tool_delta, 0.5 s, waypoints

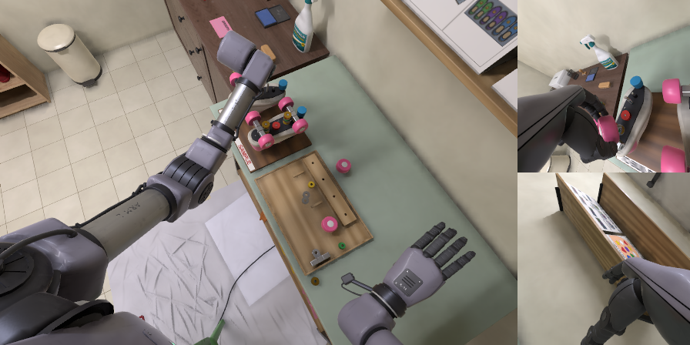R 369 570 44, 82 44 37, 18 -80 57, 96, tips 15 -12 123, 26 105 124, 5 106 125, -16 106 122, -40 102 103. L -40 647 558, -16 99 -3, -29 -7 -95, 43, tips 15 -17 124, 23 -76 125, 5 -76 125, -12 -43 55, -28 -40 51. Base. Head 33 69. Camera 869, 0 93 36, 100 0 0

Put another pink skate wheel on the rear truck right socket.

R500500500t500500500i500500500m500500500r500500500 L497512501499527441485t502478495i499511498m500511497r500501501l500500500 B500500500 E499500
